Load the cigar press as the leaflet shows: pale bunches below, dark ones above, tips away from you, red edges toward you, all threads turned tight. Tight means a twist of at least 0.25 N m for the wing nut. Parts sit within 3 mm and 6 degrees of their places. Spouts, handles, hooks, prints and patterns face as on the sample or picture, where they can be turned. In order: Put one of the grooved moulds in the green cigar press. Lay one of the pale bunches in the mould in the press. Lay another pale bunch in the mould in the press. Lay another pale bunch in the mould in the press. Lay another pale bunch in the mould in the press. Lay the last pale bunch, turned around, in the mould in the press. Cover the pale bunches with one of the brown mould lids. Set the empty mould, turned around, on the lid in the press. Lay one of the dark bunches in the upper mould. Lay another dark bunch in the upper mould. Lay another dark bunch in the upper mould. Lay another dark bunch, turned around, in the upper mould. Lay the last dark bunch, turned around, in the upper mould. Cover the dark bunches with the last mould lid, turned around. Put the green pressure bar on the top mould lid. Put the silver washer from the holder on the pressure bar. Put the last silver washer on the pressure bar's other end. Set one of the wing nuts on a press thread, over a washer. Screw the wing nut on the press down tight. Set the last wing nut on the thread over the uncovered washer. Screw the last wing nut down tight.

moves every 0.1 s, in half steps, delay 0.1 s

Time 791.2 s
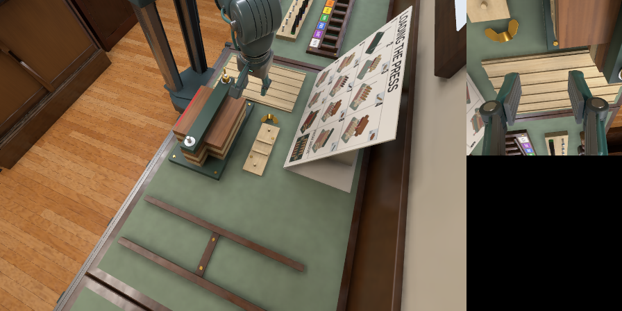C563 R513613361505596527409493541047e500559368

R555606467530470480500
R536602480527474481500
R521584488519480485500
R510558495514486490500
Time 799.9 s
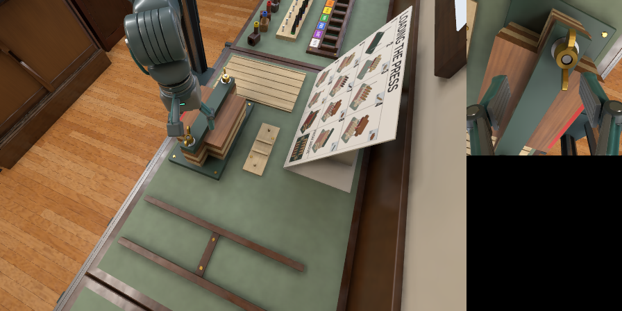C563 R473608328503600500400503495068e466553352

hold
hold
hold
R534502511
R567502515499502502500
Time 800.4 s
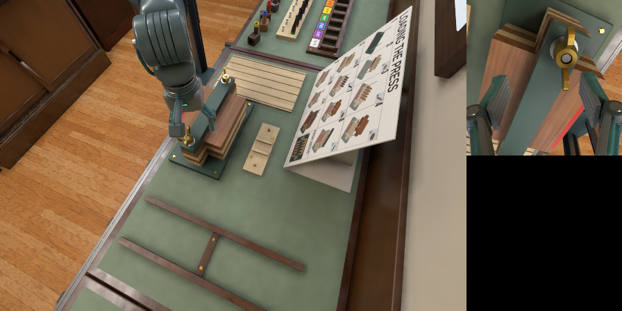C563 R473609328500600500400500498068e468554352

R587502492
R584502456
R549502419
R505502401
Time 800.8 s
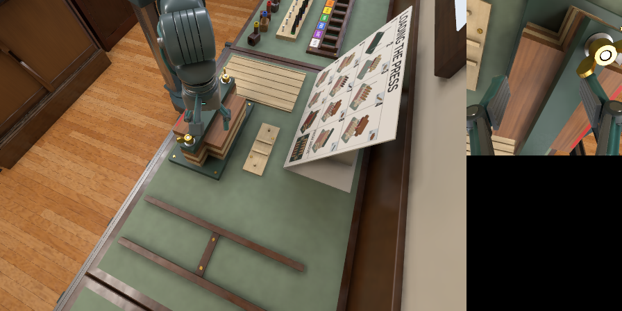C563 R483609327499600500400499499068e478554351

R454500416
R417500446
R402500498
R410500544
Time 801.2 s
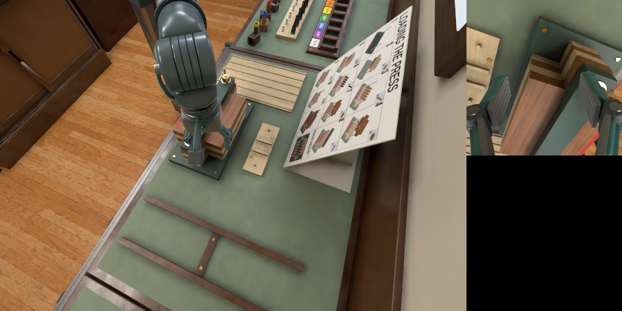C563 R481609314499600500400499499067e475554339

R446500581
R491500600
R543500588
R582500558
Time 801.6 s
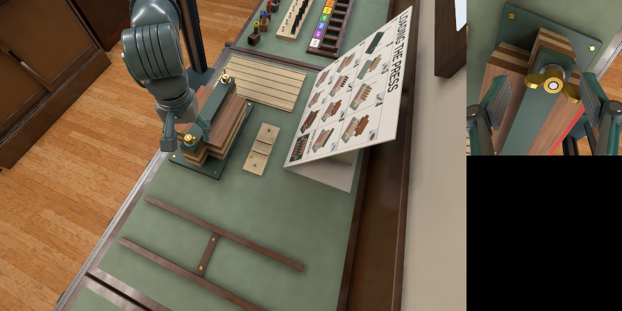C563 R470609323500600500400500498067e466554348

R599500507
R591502458
R556502419
R511502401
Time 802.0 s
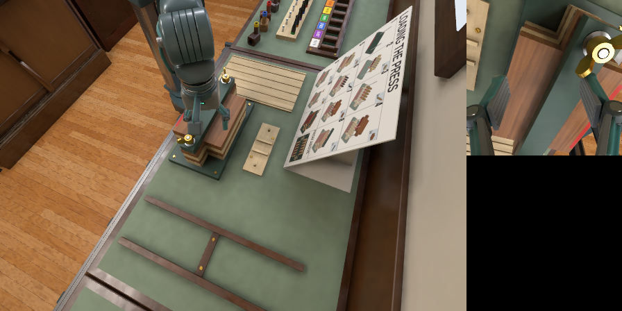C563 R483609328499600500400499499068e477554352

R459500411
R420500441
R402500491
R407500539
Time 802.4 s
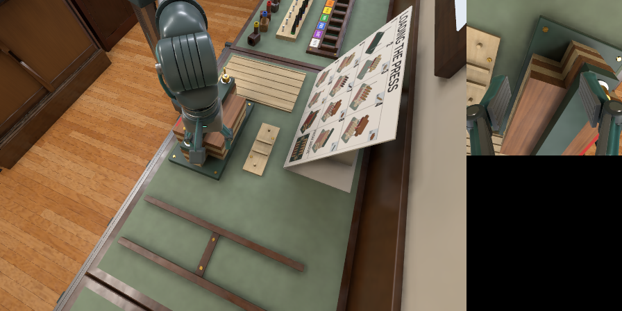C563 R481610314499600500400499498067e476554339

R443500578
R485500598
R538500590
R576500563
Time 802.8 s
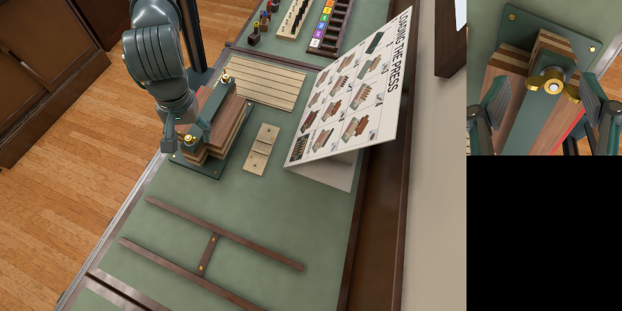C563 R470610322500600500400500498067e466554347

R597502512
R593502465
R562502425
R519500401
